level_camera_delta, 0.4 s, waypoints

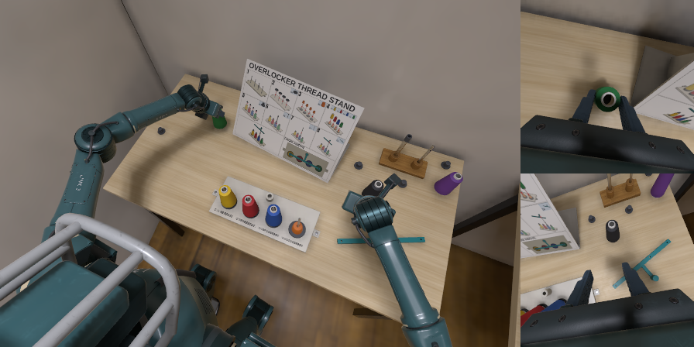R 244 750 263, 22 89 41, 88 0 -47, 53. L -214 875 694, 21 88 42, 89 1 -46, 42. Base. Camera 963, -5 90 44, 100 5 0

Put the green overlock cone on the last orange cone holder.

R500500500 L509466486500501500490 B500500500
